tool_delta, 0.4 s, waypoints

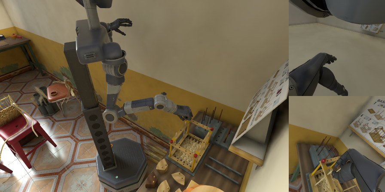R 225 758 729, 28 96 6, 96 -28 4, 5, tips 15 30 125, 16 58 125, 6 42 87, -10 40 66, -21 39 59. L -150 379 1332, 85 45 27, -52 73 44, 96, tips 15 12 123, 21 -106 124, 4 -106 125, -13 -107 122, -28 -104 102. Base. Camera 980, -3 62 79, 100 5 0

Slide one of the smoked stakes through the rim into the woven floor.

R500508501500500500499t500500500i500500500m500499508r500500500l500500500 L500500500 B500500500
